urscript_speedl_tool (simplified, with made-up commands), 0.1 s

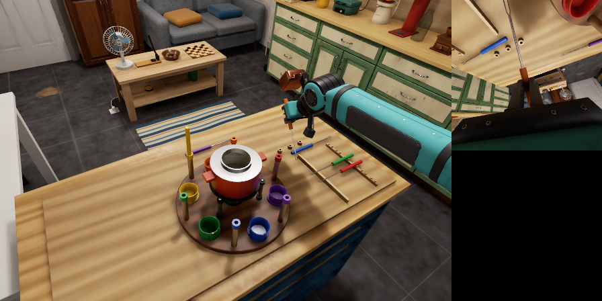R 233 544 747, -15 81 56, -96 0 -26, 12. Camera 726, 2 68 73, 100 -3 0

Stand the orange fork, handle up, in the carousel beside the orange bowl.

speedl(in_tool([-0.049, 0.085, -0.033, -0.43, -0.36, -0.48]), a=5)
rq_move(255)
